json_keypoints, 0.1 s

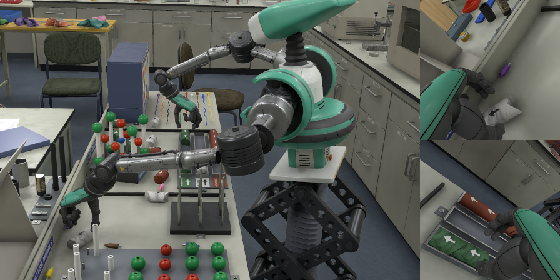R 513 -243 883, 3 -2 -100, -92 -40 -2, 43, tips 15 18 125, 24 76 125, 6 76 126, -10 40 66, -21 39 60. L 466 531 851, 0 0 -100, -100 5 0, 51, tips 14 -14 124, 24 -80 125, 6 -80 125, -10 -41 66, -22 -39 60. Base. Camera -273 1538 1562, 34 -87 -36, -93 -37 3
{"right": {"points": [509.5, -240.2, 1002.4, 541.8, -230.1, 883.1, 484.5, -255.1, 881.9], "thumb": [14.7, 18.1, 124.6], "index": [23.7, 75.7, 125.5], "middle": [6.2, 75.7, 125.6], "ring": [-10.1, 40.2, 65.8], "little": [-21.1, 39.2, 59.5]}, "left": {"points": [466.1, 530.9, 971.3, 430.5, 532.3, 851.3, 501.8, 529.1, 851.3], "thumb": [14.5, -13.6, 123.9], "index": [23.6, -79.7, 125.1], "middle": [6.2, -80.3, 125.3], "ring": [-9.6, -40.5, 65.7], "little": [-21.6, -39.2, 59.5]}, "base": [0.0, 0.0, 0.000]}

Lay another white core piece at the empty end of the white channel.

{"right": {"points": [509.7, -240.2, 1002.3, 541.9, -230.1, 883.0, 484.5, -255.1, 881.8], "ring": [-10.1, 40.4, 65.6], "little": [-21.3, 39.3, 58.9]}, "left": {"points": [465.5, 532.2, 954.9, 431.5, 533.6, 834.8, 500.0, 530.5, 834.9], "thumb": [15.5, -16.6, 123.9], "index": [23.6, -77.7, 125.1], "middle": [6.2, -77.3, 125.3], "ring": [-9.7, -40.5, 65.8], "little": [-21.5, -39.3, 59.6]}}
